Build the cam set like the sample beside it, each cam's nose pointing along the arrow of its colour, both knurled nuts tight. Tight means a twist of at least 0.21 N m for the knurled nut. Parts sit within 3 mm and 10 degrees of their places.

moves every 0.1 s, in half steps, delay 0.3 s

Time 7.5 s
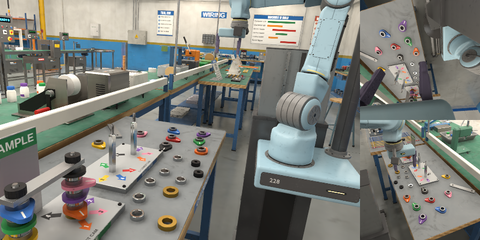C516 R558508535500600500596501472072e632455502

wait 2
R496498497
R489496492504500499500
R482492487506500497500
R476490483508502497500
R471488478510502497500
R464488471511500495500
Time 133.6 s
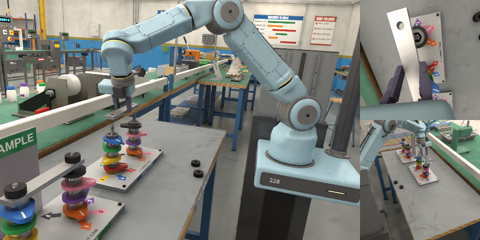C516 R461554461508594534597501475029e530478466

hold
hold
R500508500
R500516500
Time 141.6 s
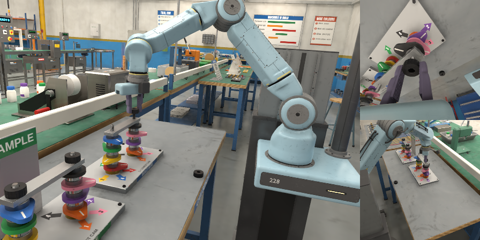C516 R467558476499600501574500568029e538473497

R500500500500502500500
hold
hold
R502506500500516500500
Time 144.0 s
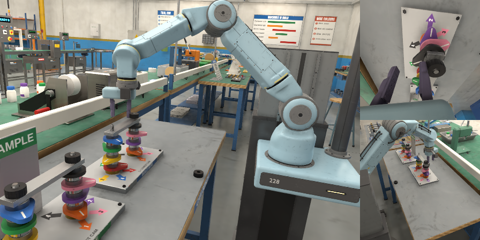C516 R458563476499600501600501504041e531479490

R528500459
R506500444
R483500445
R460500466
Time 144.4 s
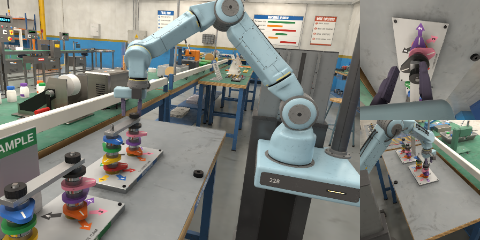C516 R467563477499600502600501503041e537474492

R445500492
R454498524
R472498543
R492500557
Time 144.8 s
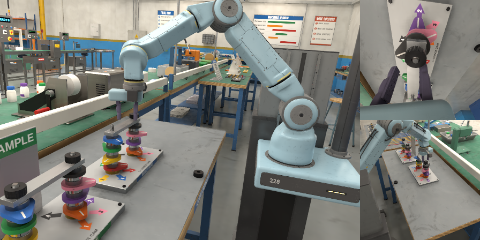C516 R463563467499600501600501504041e534475487

R516500557
R538498533
R551498509
R543498482
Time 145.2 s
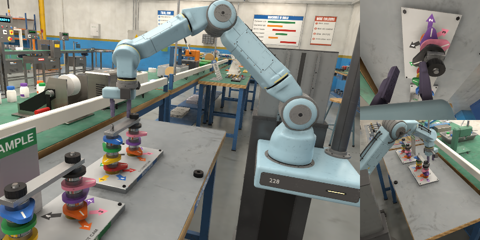C516 R458563476499600501600501504041e531479490

R529500464
R515500464
hold
hold
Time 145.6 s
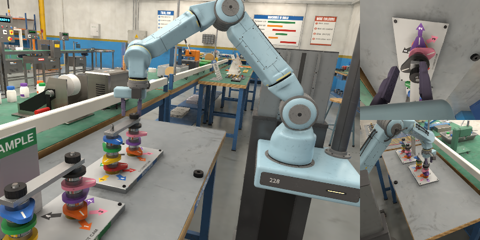C516 R467562477499600502600501503041e537474492

hold
R491500479500506500500
R479500461500510500500e480514483
R458500468500512500500e470526486
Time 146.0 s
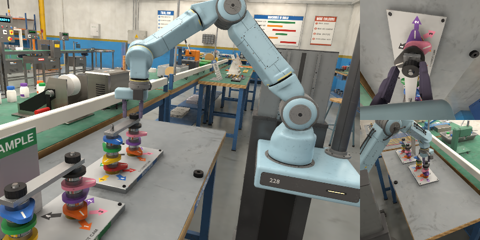C516 R468562473499600501600501504041e538472490

R438500494502512502500e465532491
R454500528502514502500
R477500547500512502500
R502500561500512500500
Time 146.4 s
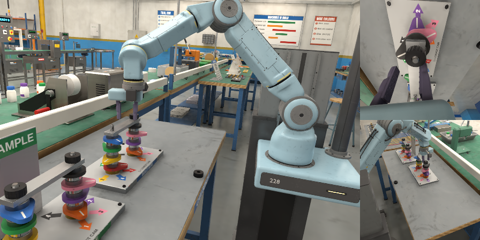C516 R463562468500600501600500496041e534475487

R525500556502514498500
R545498526502514498500
R555498497500512500500
R541500469500512500500
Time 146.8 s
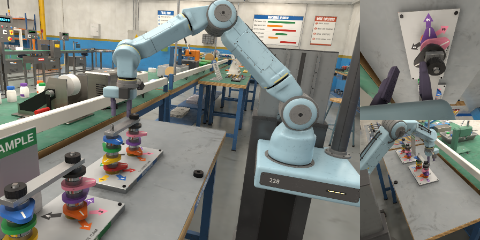C516 R459563477499600501599501487041e531478490

R520500454500512500500
R506500456498506500479
hold
hold
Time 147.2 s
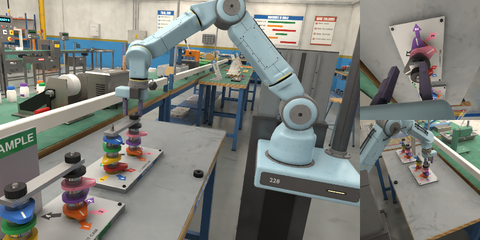C516 R468563477499600502597501477041e537473490

R500500502
hold
hold
hold
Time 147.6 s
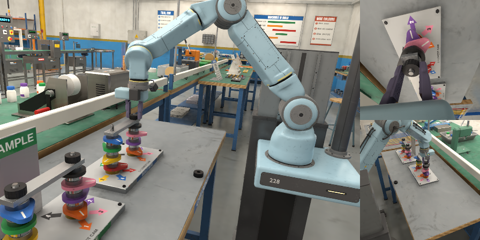C516 R468563472499600502597501475029e537472487

hold
R500500498500520500500
R499500496500540500500
R497500494500558500500
R495500493500570500500
R493500493500574498500
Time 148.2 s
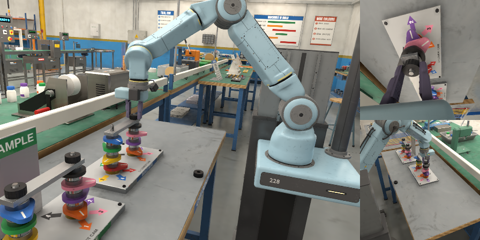C516 R468563472499600502595501470029e537472487

R493500495500574498500
R493500495500574500500e494504483
R490500497500576500500
R490500497500576500500
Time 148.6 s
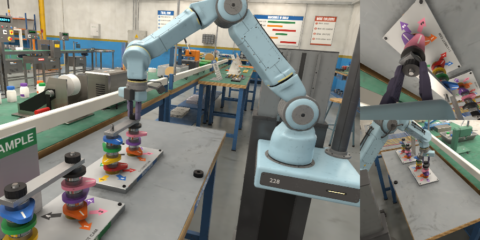C516 R467563471499600501574501433029e536472482

R490500499500576500500
R490500501500574500500
R490500501500576500500
R490500503500576500500
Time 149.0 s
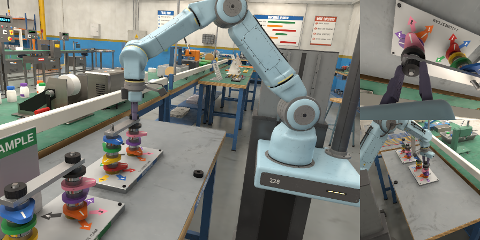C516 R465563470500600501520501402029e535473477

R489500505500572500500
R492500503500558500500
R495500503500540500500
R500500502500522500500
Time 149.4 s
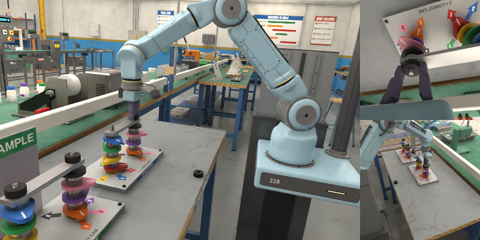C516 R463563470500600500464500407029e534474473

hold
hold
R500500500500502500511
hold
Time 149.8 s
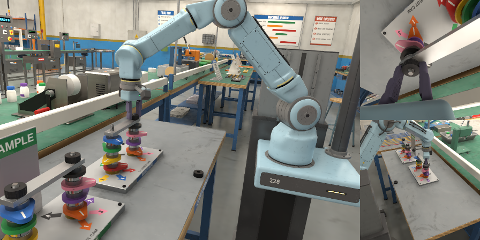C516 R462563470500600500438500422030e534474470

hold
hold
R500496502
R496474501500502500500
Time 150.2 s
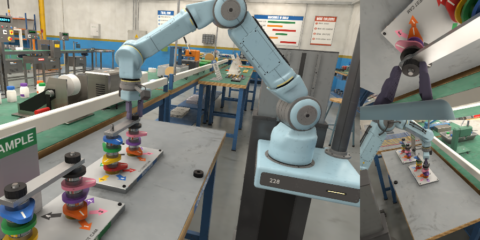C516 R462563470500600500437500422041e534474470

R496452497e514488504
R525452483500504500500e533472498
R557474469e550458489
R580512460502504500500e551460483
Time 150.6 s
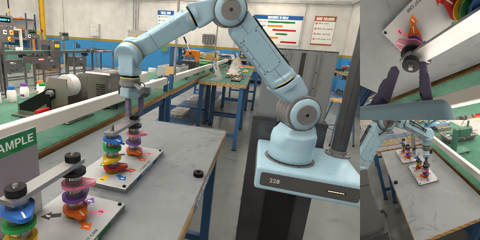C516 R461559471500600500436500423041e534474470

R591550458502506500500
R593564456500506500500
R593564454500506500500
R591564458500506498500
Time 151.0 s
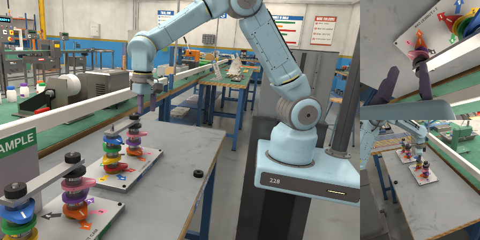C516 R475557464499600500434500425041e543466468

R589566458500506498500
R589566458500506500500
R586566459500504500500
R578566462500504500500
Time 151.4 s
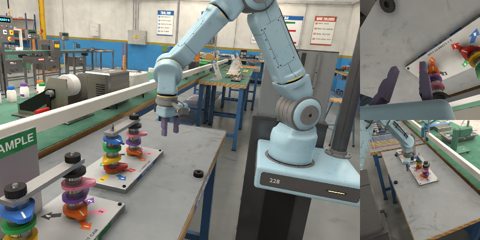C516 R492570455499600500431500428041e550463463

R563560470500504500500
R541548481
R521534491500502500500
R508518497
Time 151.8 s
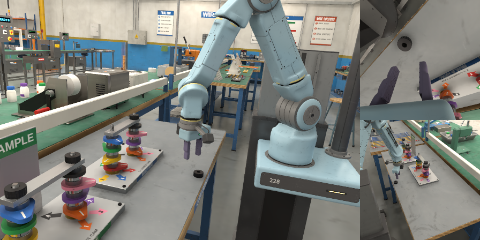C516 R511585446499600500428499430041e550464455

R502506498
hold
hold
R500512502
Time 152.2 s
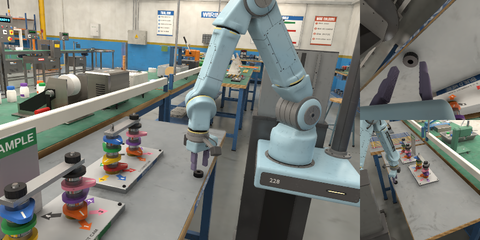C516 R517593443499600500427499431041e547467451

R502526502
R502530502
R500524500500500500478
R500514500
hold
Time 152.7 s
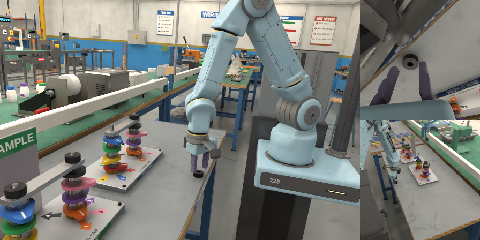C516 R517596444499600500427499431041e545469451

hold
hold
hold
R496478499500496500500
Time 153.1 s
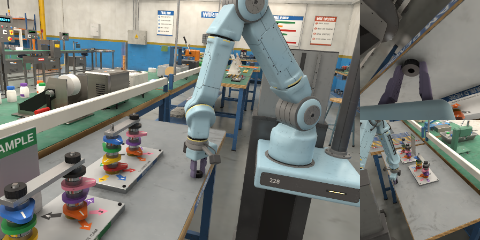C516 R517599444499600500427499431031e542471450

R490456499500488500500
R471434494500470500500
R449424489500454500500e532470535
R431422487500446498500
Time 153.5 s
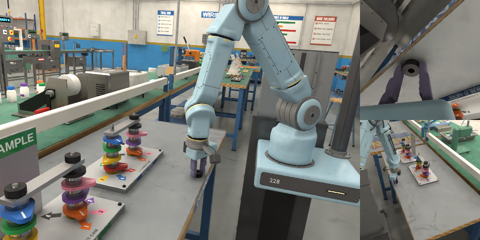C516 R517598444499600500428499430030e543470450

R417426487500442500500
R411432484500440500500
R407436485500440500500
R407442487500442500500
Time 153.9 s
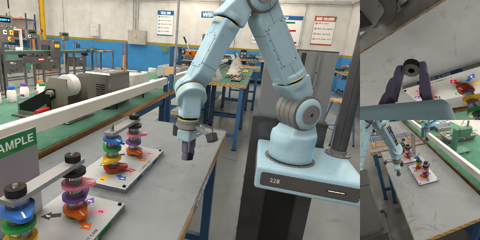C516 R507582442499600500453500412030e550464457

R403442489498440500500
R403446489498440500500
R400450490500440502500
R408462492500446502500
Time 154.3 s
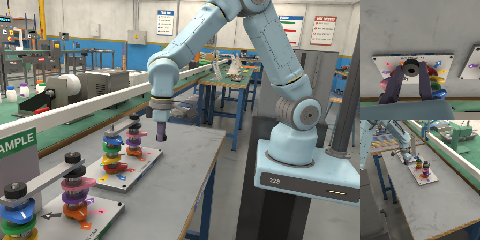C516 R487567439499600501496501400030e545466461

R418474491500454500500
R438488494500466500500
R458494496500478502500
R480498499500490502500
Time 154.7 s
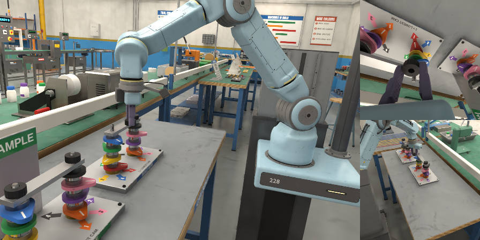C516 R466557437499600501539501408030e535474463

hold
hold
hold
R500508500
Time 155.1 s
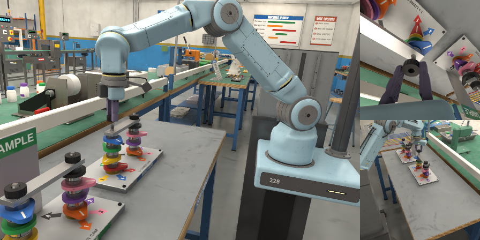C516 R456555436499600501554501416030e529480463

R500518500
R500518500498504500500
R498512500498510500500
R498508500500514500500
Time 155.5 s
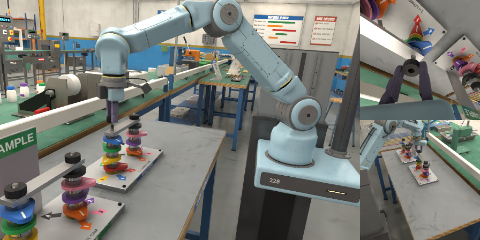C516 R456556436499600501555501416030e529480463

R498506498502512500500
R500502500500508502500
R500500500
R500498500500500500500
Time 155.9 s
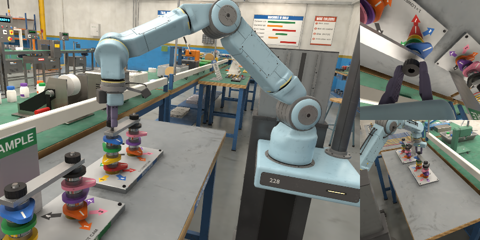C516 R456559435499600500548501412030e528481462

hold
hold
R498508500500516500500
R496514499500534500500e494508497
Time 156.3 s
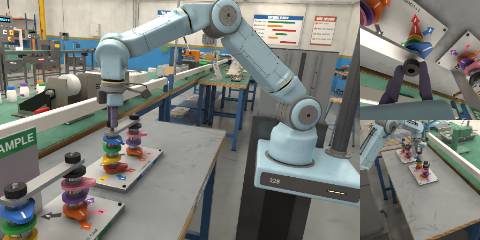C516 R456559435499600500546501411030e528481462

R494512499500552500500
R492508499500564500500
R492504501500562500500
R494506501500554498511
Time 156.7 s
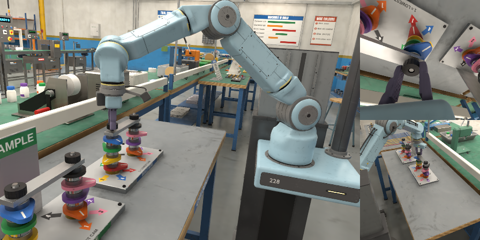C516 R455561435499600500530500405030e527482462

R496506501500532498500
hold
R500506500500502500500
hold
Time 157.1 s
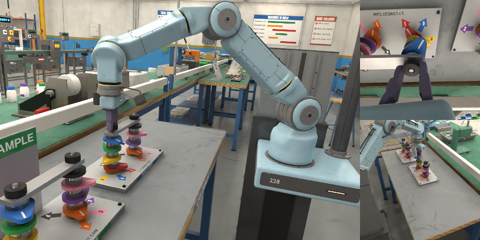C516 R454561435499600500488500401030e527483458

hold
R500500502
hold
R497500504
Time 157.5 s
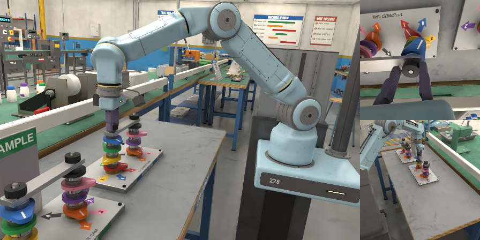C516 R453562435499600500486500401041e527484457

R482502514
R468504526
R476504545
R498502560
R530502548
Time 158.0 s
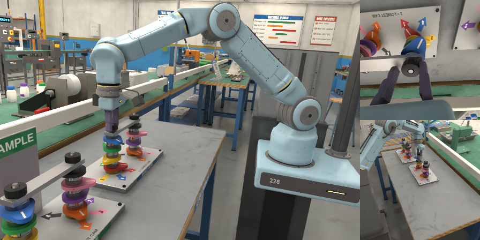C516 R452562435499600500486500401041e526485458

R546500518
R549500493
R545498478
R524498461
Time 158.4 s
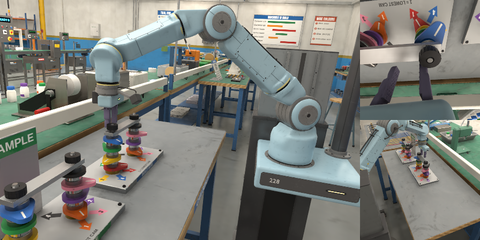C516 R450562444499600500486500401041e526484462

R499498447
R471500460
R450500481
R442500508
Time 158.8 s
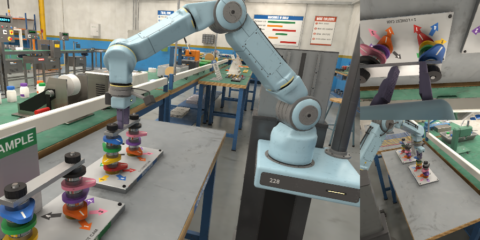C516 R460562441499600501486500401041e531478461

R452500528e470532516
R471500547
R496500560
R530500548
